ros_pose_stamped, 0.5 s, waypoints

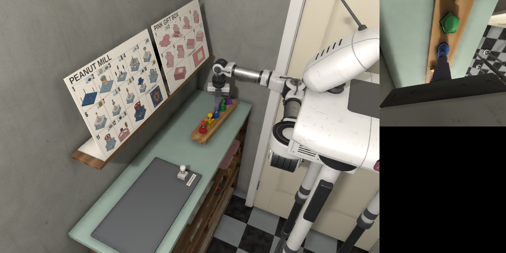R 653 -381 124, 0 0 -100, -93 -37 0, 0. Base. Camera 233 817 1015, 34 -69 -64, -90 -44 1
pose: {position: {x: 0.6530, y: -0.3815, z: 0.1236}, orientation: {x: 0.827, y: -0.563, z: 0.000, w: 0.001}}
gripper: {position: 0.0000}
base: {forward: 0.0000, left: 0.0000, turn_left: 0.000}

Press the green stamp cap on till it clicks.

pose: {position: {x: 0.6468, y: -0.4500, z: 0.1336}, orientation: {x: 0.803, y: -0.596, z: 0.000, w: 0.000}}
base: {forward: -0.0001, left: -0.0001, turn_left: 0.000}
